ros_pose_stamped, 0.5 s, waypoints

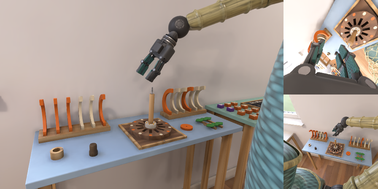R 690 -132 259, 28 48 -83, -89 -18 -41, 45. Camera 106 321 348, 78 -58 -24, -59 -81 3
pose: {position: {x: 0.6897, y: -0.1321, z: 0.2590}, orientation: {x: -0.769, y: 0.570, z: 0.031, w: 0.288}}
gripper: {position: 0.0454}

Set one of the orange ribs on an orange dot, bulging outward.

pose: {position: {x: 0.7818, y: -0.0269, z: 0.2357}, orientation: {x: -0.971, y: 0.227, z: -0.019, w: 0.071}}
gripper: {position: 0.0278}
